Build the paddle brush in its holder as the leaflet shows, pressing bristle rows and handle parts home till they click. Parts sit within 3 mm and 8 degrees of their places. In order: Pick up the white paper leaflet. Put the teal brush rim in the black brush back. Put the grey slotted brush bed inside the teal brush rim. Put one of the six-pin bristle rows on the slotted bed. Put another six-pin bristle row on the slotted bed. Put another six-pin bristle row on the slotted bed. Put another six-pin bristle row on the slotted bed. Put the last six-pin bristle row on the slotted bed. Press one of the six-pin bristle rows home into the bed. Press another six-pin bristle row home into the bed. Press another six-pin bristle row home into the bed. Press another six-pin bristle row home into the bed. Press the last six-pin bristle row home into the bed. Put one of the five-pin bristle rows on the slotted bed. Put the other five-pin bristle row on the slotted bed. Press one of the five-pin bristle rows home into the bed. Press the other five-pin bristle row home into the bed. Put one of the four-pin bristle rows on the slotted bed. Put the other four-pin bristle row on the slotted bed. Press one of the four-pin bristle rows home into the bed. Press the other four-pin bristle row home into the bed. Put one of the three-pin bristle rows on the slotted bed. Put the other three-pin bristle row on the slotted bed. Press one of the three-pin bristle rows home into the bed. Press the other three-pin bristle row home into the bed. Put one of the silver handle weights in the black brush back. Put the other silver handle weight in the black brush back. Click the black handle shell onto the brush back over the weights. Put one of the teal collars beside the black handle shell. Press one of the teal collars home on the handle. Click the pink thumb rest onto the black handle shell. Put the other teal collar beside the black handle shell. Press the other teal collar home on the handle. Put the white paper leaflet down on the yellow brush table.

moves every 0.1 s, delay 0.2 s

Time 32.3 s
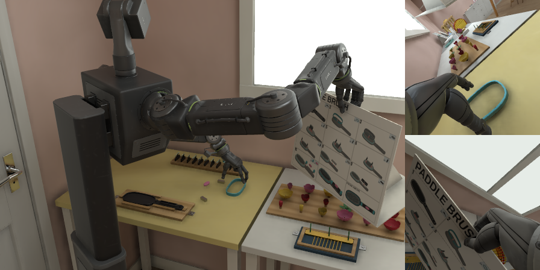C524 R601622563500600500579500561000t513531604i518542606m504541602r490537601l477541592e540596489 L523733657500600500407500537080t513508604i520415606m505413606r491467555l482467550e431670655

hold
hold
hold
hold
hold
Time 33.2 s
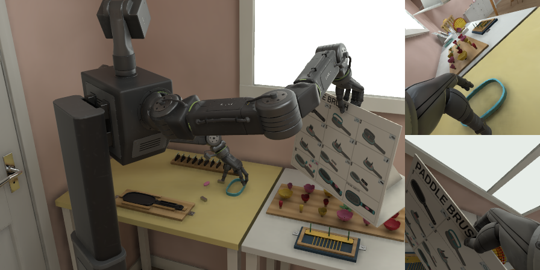C524 R601622563500600500579500561000t513531604i518542606m504541602r490537601l477541592e540596489 L522734657500600500407500537080t513508604i520415606m505413606r491467556l482467550e431671654

L506507496500500499500
L507511496
L504513497
L501510499
hold
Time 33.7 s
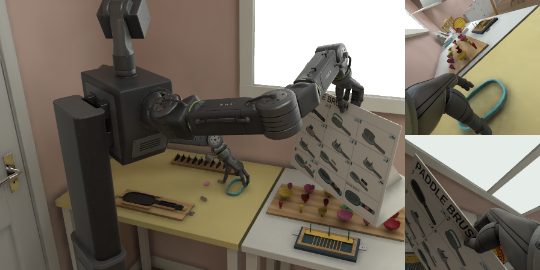C524 R601622563500600500579500561000t513531604i518542606m504541602r490537601l477541592e540596489 L524736656500600500407500537080t513508604i520415606m505413606r491467556l482467550e433671653

hold
L498500500t500498501i500501500m500502500
Lt500492501i500506500m500508500
Lt500489501i500509500m500511500
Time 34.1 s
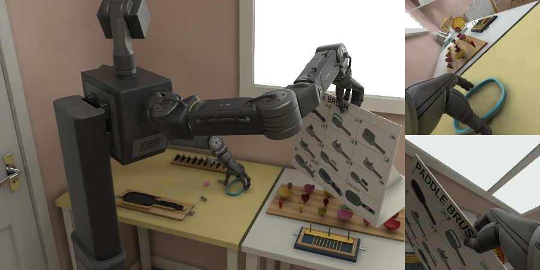C524 R601622563500600500579500561000t513531604i518542606m504541602r490537601l477541592e540596489 L525739656500600500407500537080t513508604i520415606m505413606r491467556l482467550e435671651

Lt500489500m500511500
Lt500498499i501501499m500505500
Li500498500m500501500
Rt499517493m500498498r501496498 Lt500493501i500501500m500503499r500499499l500500499
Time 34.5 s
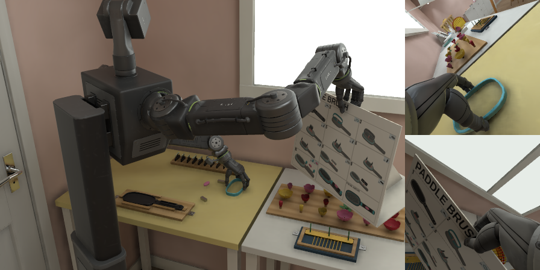C524 R601622563500600500579500561000t513531604i518542606m504541602r490537601l477541592e540596489 L525739656500600500407500537064t513499605i520423606m505423606r491467556l482467550e435671651

Lt500486501i500505500m500506499r500500497l500500498
Lt500485501i500506500m500507499l501500498
Lt500485500i500507500m500510499l501500498
Lr500500498l501500498
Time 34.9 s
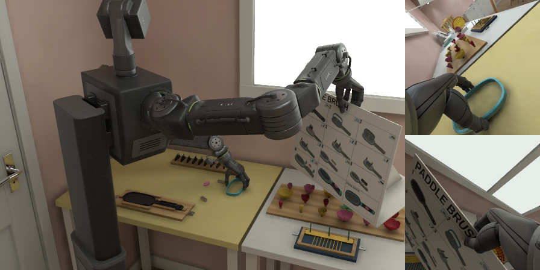C524 R601622563500600500579500561000t513531604i518542606m504541602r489537601l477541592e540596489 L525739656500600500407500537063t513498605i520423606m505423605r491466554l482467549e435671651

Lr500500498l500500498
Lt500485500r500500498l500500498
hold
Lr500500498l500499498
L499491499
L499476500
L494460498500498500500r500499498l500499499
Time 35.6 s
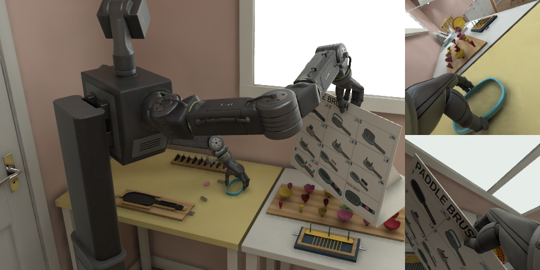C524 R601622563500600500579500561000t513531604i518542606m504541601r489537601l477541592e540596489 L525739656500600500407500537062t513498605i520424605m505424605r492467550l482467545e435671651

L485450494500494500500
L472454489499488500500
L460469483499482500500
L452484479499478500500t501485500r500499499l500499499
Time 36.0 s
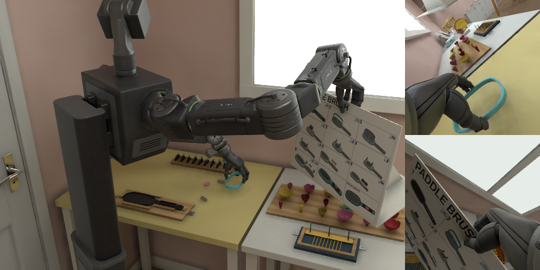C524 R601622563500600500579500561000t513531604i518542606m504541601r489537601l477541592e540596489 L524729656500600501406500535062t513498605i520424605m505424605r492466548l482466544e430670655

L448495477499476500500
L447499477499475500500
L446500477499475500500
L446500477500475500500i499506501r500499500
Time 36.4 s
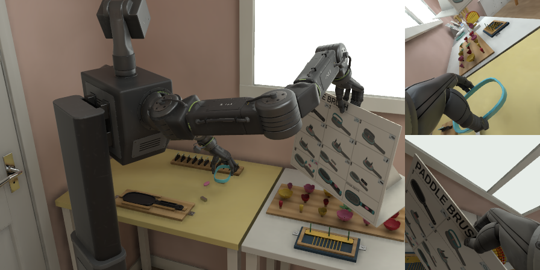C524 R601622563500600500579500561000t513531604i518542606m504541601r489537601l477541592e540596489 L509721652500600500401500514062t513498605i520424605m505424605r492465547l481465543e412673656

L446500477500475500500
L446500477500475500500
L446500477500475500500
L446501477500475501500
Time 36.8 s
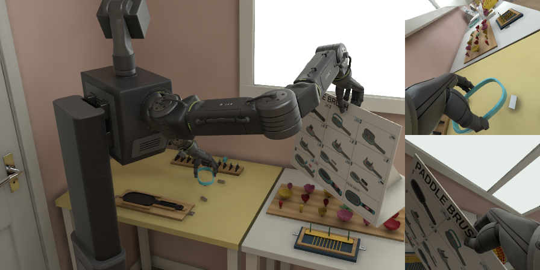C524 R601622563500600500579500561000t513531604i518542606m504541601r489537601l477541592e541596489 L491721648501600500401501485062t513498605i520423606m505424605r492464547l481465543e393675648

L446501477500474501500
Rt498517493i498491496m500499500r502495497 L446501477500474501500
L445501477500474501500
L445501477500475501500
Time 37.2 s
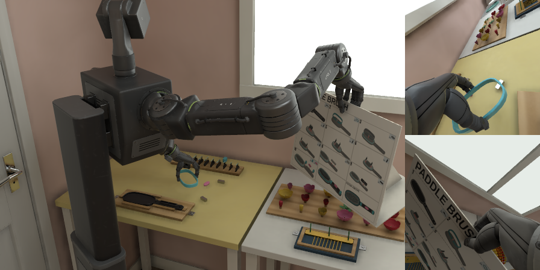C524 R601622563500600500579500561000t513531604i518542606m504541601r489537601l477541592e541596489 L473721644501600500409501458062t513498605i520423606m505424605r492464547l481465543e376674636

L446501477500475501500
Ri500489496m500498499r501497498 L446501477500475501500
L446501477501474501500
L445501476501474501500
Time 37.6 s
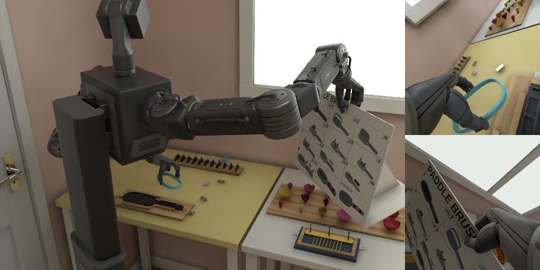C524 R601622563500600500579500561000t513532604i517544606m504541602r490536601l477541592e541596489 L455721640501600499424500434062t513498605i520423606m505424605r492464547l481465543e361668620

Rt498516494r500498499 L445502476501474501500
L450508478500477501500
L459518483500481501500
Ri499491496r502495497 L471526488500487501500
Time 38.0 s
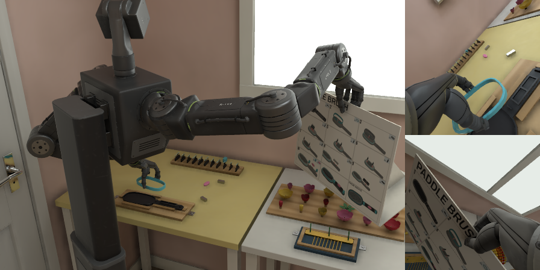C524 R601622563500600500579500561000t513531604i518543606m504541602r490537601l477541592e541596489 L437721635501600500446500416062t513498605i520423606m505424605r492464547l481465543e352658601

L483530493e508500486
L491524497
Rr501497498 L496515499500499500500
hold
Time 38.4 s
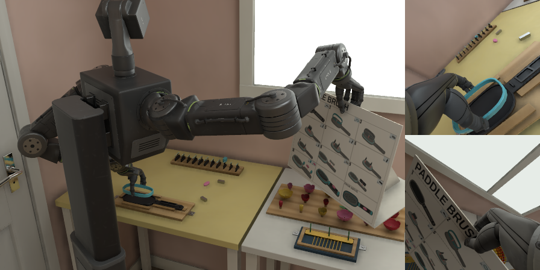C524 R601622563500600500579500561000t513531604i517543606m504541602r490537601l477541592e541595489 L426728633500600500462500408062t513498605i520423606m505424605r492464547l481465543e351653589

hold
Ri499489496r500498499
hold
hold
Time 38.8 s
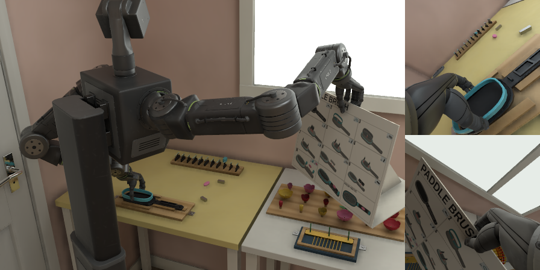C524 R601622563500600500579500561000t513531604i517543606m504542602r490537601l477541592e541595489 L425732633500600500462500407062t513498605i520423606m505424605r492464547l481465543e352654589

hold
Rt499516494r501496498
hold
Lt499485500i500506500m500509500
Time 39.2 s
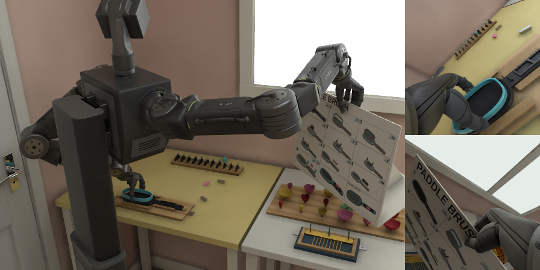C524 R601622563500600500579500561000t512531604i516543606m504542602r490538602l477541592e541595489 L425732633500600500462500407062t513498605i520423606m505424605r492464547l481465543e352654589

hold
hold
hold
hold
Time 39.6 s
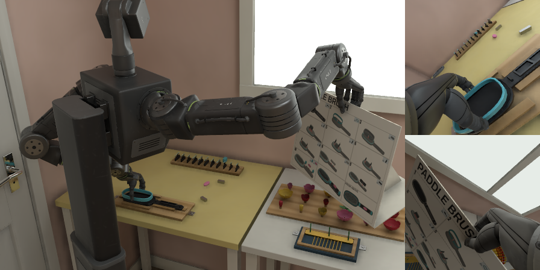C524 R601622563500600500579500561000t512531605i516543606m504541602r490537601l477541592e541595489 L425732633500600500462500407062t512498605i520424606m505423605r492464547l481465543e352654589

L499501500
hold
hold
hold
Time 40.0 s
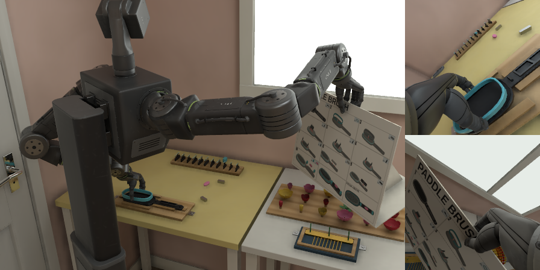C524 R601622563500600500579500561000t512531605i516543606m504541602r490537601l477541592e541595489 L425732633500600500462500407062t512498605i520424606m505423605r492464547l481465543e352654589

Lt501485500
L501501500501499501500
L503502500502499502500
L504504500502499503500
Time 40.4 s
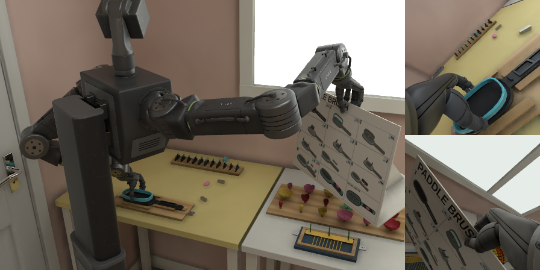C524 R601622563500600500579500561000t512531605i516543606m504541602r490537601l477541592e541595489 L425732633500600500462500407062t512498605i520424606m505423605r492464547l481465543e352654589

L503505500502499502500
L501506500
L500507500
hold
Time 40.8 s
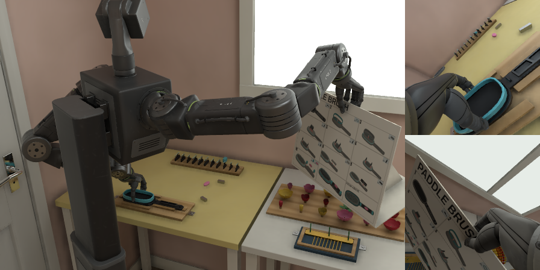C524 R601622563500600500579500561000t512531605i516543606m504541602r490537601l477541592e541595489 L427733633498600503463502407062t513498605i520424606m505423605r492464547l481465543e354656587

hold
L499500500
hold
hold
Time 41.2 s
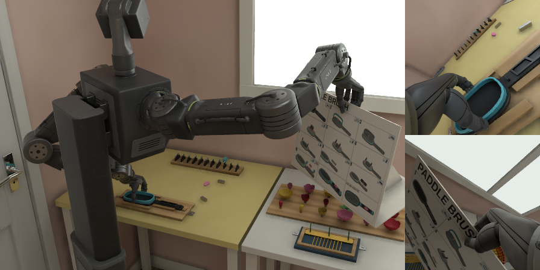C524 R601622563500600500579500561000t512531605i516543606m504541602r490537601l477541592e541595489 L427734633498600503464502407062t512498605i520424606m505424605r492464547l481465543e355657586

Lt502484500i499506500
L498500500
hold
Lt502485500
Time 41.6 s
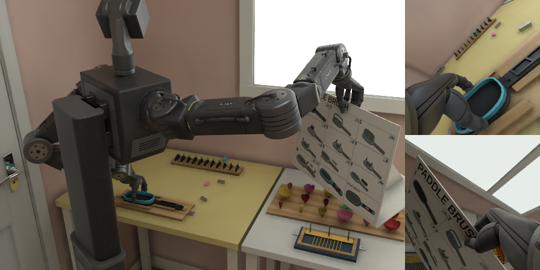C524 R601622563500600500579500561000t512531605i516543606m504541602r490537601l477541592e541595489 L427734633498600503464502407062t512498605i520424606m505424606r492464547l481465543e355657586

Lt501493500i500503500m500504499
Lt499500500i500500501m500499500
Rt500517493m499499500r501497499 Lt499501500i500499500
Lt500501500i500498500m500498500
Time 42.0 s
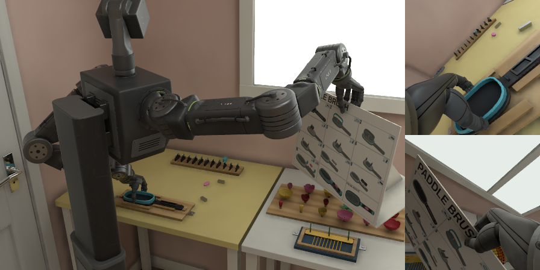C524 R601622563500600500579500561000t512531605i516543606m504541602r490537601l477541592e541595489 L427734633498600503464502407062t513499605i520424605m505424605r492464547l481465543e355657586

Lt500502500m500498500
Lt500503500i500497500m500497500
Lt500504500i500497500m500497500
Lt500502500i500497500m500497500r500500501l500500501
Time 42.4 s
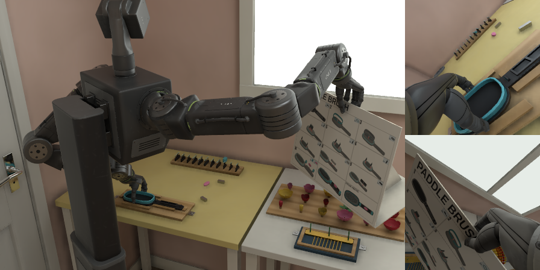C524 R601622563500600500579500561000t512531604i516543606m503542603r490538602l477541592e541595489 L427734633498600503464502407067t513501605i520421605m505421605r492464547l481465543e355657586

Li500498500r500503503l501502503
Lr500502505l501502505
L499498500m500499500r500501503l500501503
L499495500r500500502
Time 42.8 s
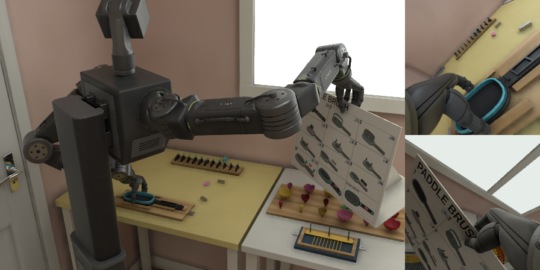C524 R601622563500600500579500561000t512531604i516543606m503541603r490537602l477541592e541595489 L427734633498600503464502407074t513504605i520418605m506418605r492465548l482465544e355657586

L499490500r500500502l500500501
L498484500
L498478506500500501500r500500502l500500501
L498473516r500500502l500500501
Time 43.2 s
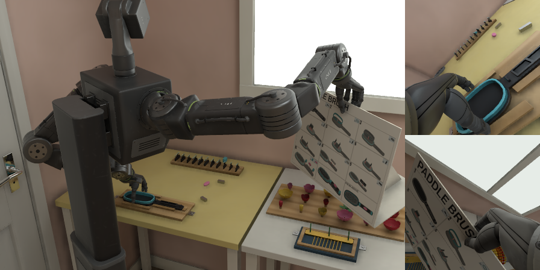C524 R601622563500600500579500561000t512531604i516543606m503541603r490537602l477541592e541595489 L427733633498600503464502407074t513504605i520417605m506417605r492466552l482466547e355656586

Rt500516494m501500500 L498475532500500502500l500500501
L498483549500501503500r500500502l501501502
L497491562500501504500e496523554
Rm500498499r501497498 L497495568500501504500e498523560
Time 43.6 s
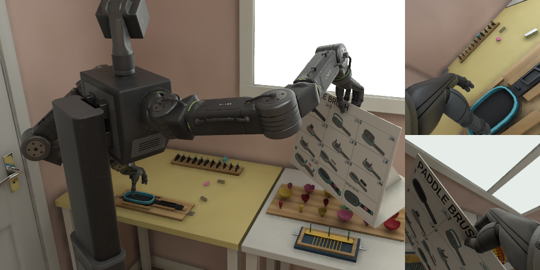C524 R601622563500600500579500561000t512531604i516543606m503542603r490537602l477541592e541595489 L427725637497600503464502407074t513504605i520417605m506417605r492466554l482467548e353655589

L497496570501501504500e501520561
L497496570501501504500e504516560
L496496569501501505500
L494496569501501504500
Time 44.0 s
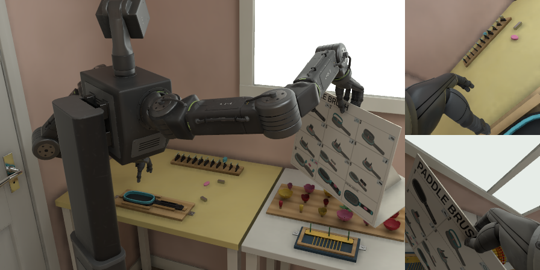C524 R601622563500600500579500561000t512531604i516543606m504541603r490537602l477541592e541595489 L430723657492600504463501407074t513504605i520417605m506417605r492467556l482467550e355663607

Rr500498499 L492496569501501504500
L488497569501501503500
L485498568501501503500
L480499566
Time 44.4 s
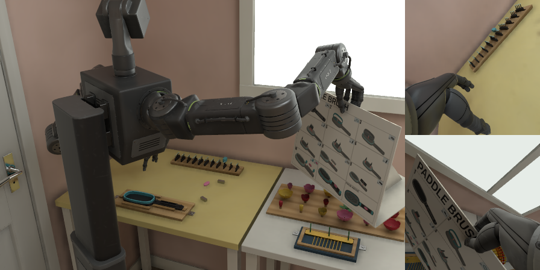C524 R601622563500600500579500561000t512531604i516543606m504541603r490538602l477541592e541595489 L433722680488599505461500408074t513504605i520417605m506417605r492467556l482467550e361666625

L476499565501500502500e504489543
L472500563501500502500
L469501562
L466501561
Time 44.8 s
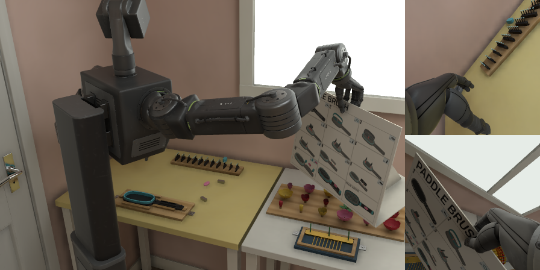C524 R601622563500600500579500561000t512531604i516543606m504541603r489538602l477541592e541595489 L432722703485599506461500408074t513504605i520417605m506417605r492467556l482467550e365664640

L465501560
L464502559501500501500
L464502559
L464503559
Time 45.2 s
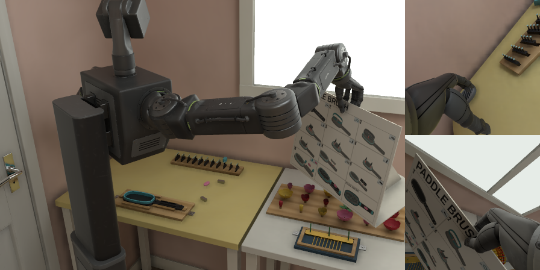C524 R601622563501600500579500561000t512531604i516543606m504541603r489538602l477541592e541595489 L425723725483598506461499408074t513504605i520417605m506417605r492467556l482467550e369660651

L467509552501500501500
L473518542
L482525527
L490529514
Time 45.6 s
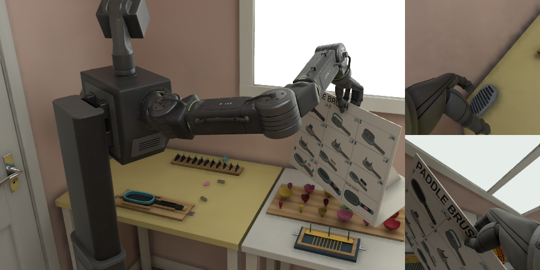C524 R601622564501600500579500561000t512531604i516543606m504541603r489538602l477541592e541595489 L418724746483598506461499408074t513504605i520417605m506417605r492467556l482467550e378656662

L496524504
Rt499515494i500489496 L499515500
hold
hold
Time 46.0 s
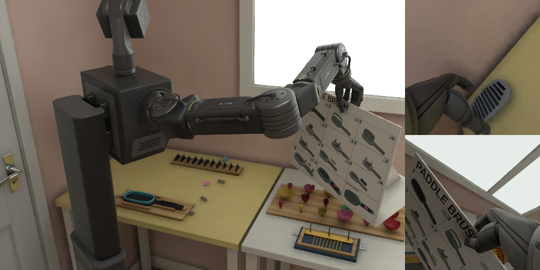C524 R601622564501600500579500561000t512531604i516543606m504541603r489538602l477541592e541595489 L414732754483598507461499408074t513504605i520417605m506417605r492467556l482467550e389658666

L500501498
hold
hold
hold
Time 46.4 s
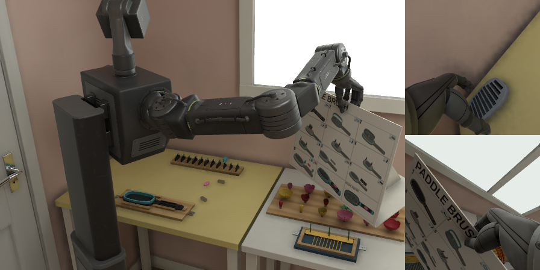C524 R601622563501600500579500561000t512531604i516542606m504541603r489538602l477541592e541595489 L415734754482598507461500408074t513504605i520417605m506417605r492467556l482467550e390659666

hold
hold
hold
hold
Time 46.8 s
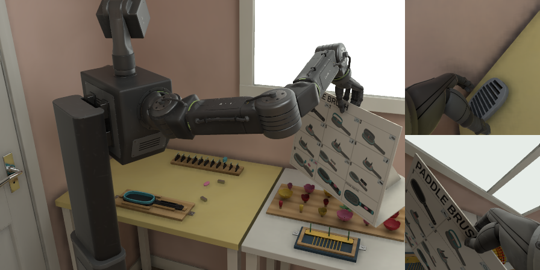C524 R601622563500600500579500561000t512531604i516542606m504541603r489538602l477541592e541595489 L415734754482598507460500408074t513504605i520417605m506417605r492467556l482467550e390659666

hold
hold
L499499498
hold
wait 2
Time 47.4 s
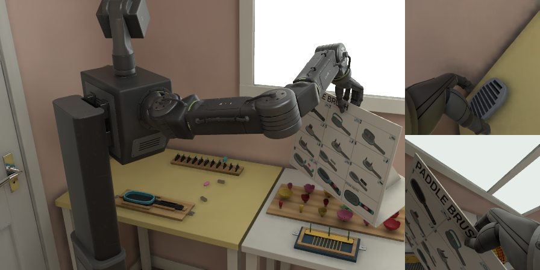C524 R601622564500600500579500561000t512531604i516542605m504541603r489538602l477541592e541595489 L415734754482598507460500408074t513504605i520417605m506417605r492467556l482467550e390659666

L500499499
L503503500
L505507500
L505511500
L503512500
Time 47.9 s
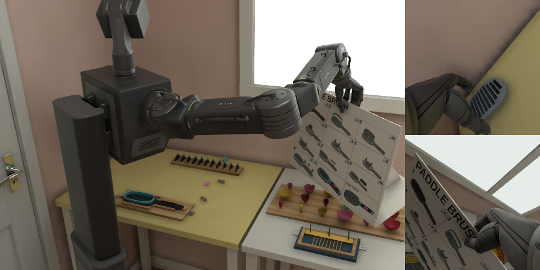C524 R601622563501600500579500561000t512531604i516542605m504541603r489538602l477541592e541595489 L415734754482598507460500408074t513504605i520417605m506417605r492467556l482467550e390659666

L501509499
hold
hold
Lt500497500i500502500m500502500
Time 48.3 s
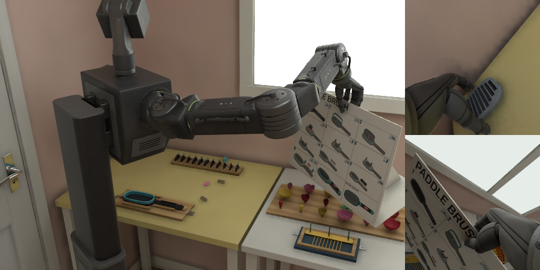C524 R601622564500600500579500561000t512531604i516542605m504541603r489538602l477541592e541595489 L416738754482598507460500408074t513504605i520417605m506417605r492467556l482467550e395660667

Lt500492500i500508500m500508500
Lt500488500i500511500m500512500
Lt500489500i500511500m500512500
Lt500497500i500501500m500501500r500500499
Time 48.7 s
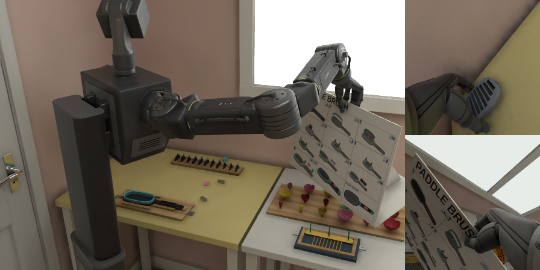C524 R601622563501600500579500561000t512531604i516542605m504541603r489538602l477541592e541595489 L416739754482598507460500408068t513500605i520421606m505420605r492467556l482467550e395660667

Lt500491500i500502500m500502499r500500498l500500499
Lt501483499i499505500m500506499r500500497l500500498
Lt501482499i499508500m500508499
Lt501482498i499510500m500510499r500500497l501500498
